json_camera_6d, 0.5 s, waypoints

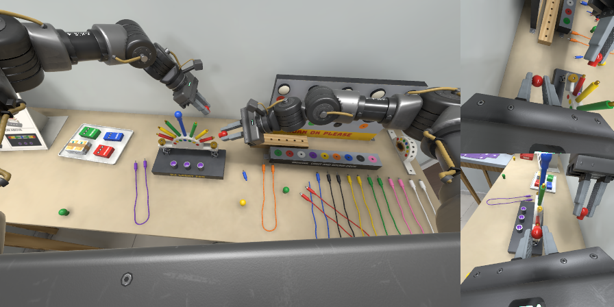R -16 -64 597, -87 21 46, -10 -96 25, 21. L -87 -163 660, 57 46 68, -5 85 -53, 21. Base. Camera 642, 0 -54 -84
{"right": {"position": [-0.016, -0.064, 0.597], "rotation": [-0.492, -0.176, -0.852, -0.096, -0.962, 0.255], "gripper": 0.021}, "left": {"position": [-0.087, -0.163, 0.660], "rotation": [0.822, -0.264, -0.504, -0.050, 0.849, -0.526], "gripper": 0.021}, "base": [0.000, 0.000, 0.000]}

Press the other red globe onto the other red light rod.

{"right": {"position": [-0.015, -0.063, 0.597], "rotation": [-0.493, -0.177, -0.852, -0.097, -0.962, 0.255], "gripper": 0.000}, "left": {"position": [-0.207, -0.141, 0.627], "rotation": [0.507, -0.016, -0.862, -0.387, 0.889, -0.244], "gripper": 0.000}, "base": [0.000, 0.000, 0.000]}
